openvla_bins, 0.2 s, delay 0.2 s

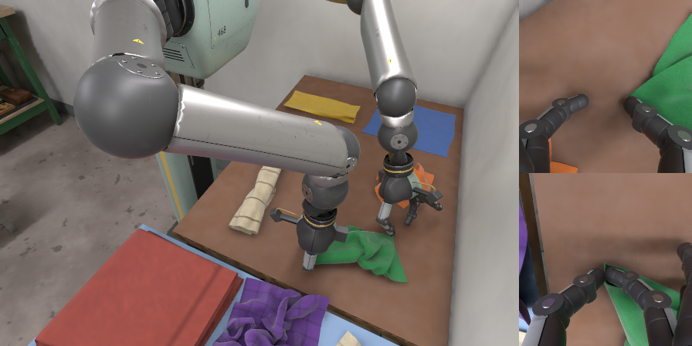R 112 189 675, 1 72 70, 32 -66 68, 0, tips 0 -9 146, 23 77 145, 0 7 148, -23 87 141. L 336 123 737, 22 87 45, -88 38 -30, 35, tips 0 28 146, 23 -103 129, 0 -25 147, -23 -102 129. Base. Camera 1429, -2 -71 -70

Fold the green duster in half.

128 128 128 128 128 128 0 128 128 128 128 128 128 128 128 128 128 128 128 126 123 120 132 128 131 65 128 128 128 128 128 128 128 128 128 128 128 128 128 128 128
